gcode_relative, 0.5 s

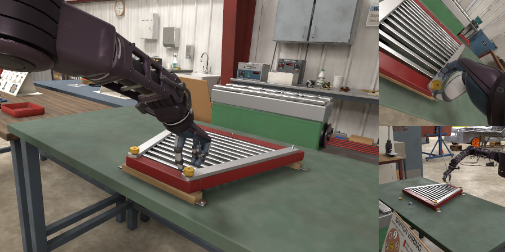R 593 -180 87, 0 0 -100, 93 37 0, 35, tips 13 16 104, 20 63 105, 5 64 105, -8 34 53, -18 33 48. Base. Camera 357 -693 335, 40 88 -27, 92 -39 7

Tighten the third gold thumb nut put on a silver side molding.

G91 G1 X1.0 Y-0.9 Z3.2 A0.1 B0.2 C12.9 S35.2
M100 (ring) 0.1 -0.2 2.5
M100 (little) -0.5 0.0 2.2
M100 (base) 0.0 0.0 0.1
